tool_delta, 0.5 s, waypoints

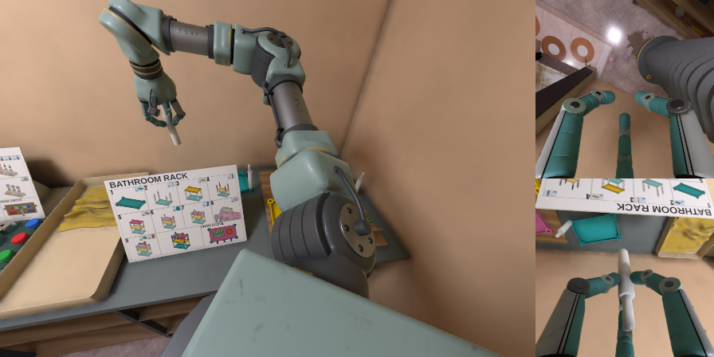R -295 253 532, -16 93 32, -95 -23 22, 17, tips 0 -16 146, 16 8 145, -14 8 146. L -380 318 -274, 0 100 0, 39 0 92, 34, tips 0 25 146, 21 -12 147, -21 -12 147. Base. Head -67 43. Camera 679, 0 68 73, 100 0 0

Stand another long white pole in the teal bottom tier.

R502487544487511456485t501508497i490494495m507496497 L500501500500500500500t500500500i500500500m500500500 B500500500
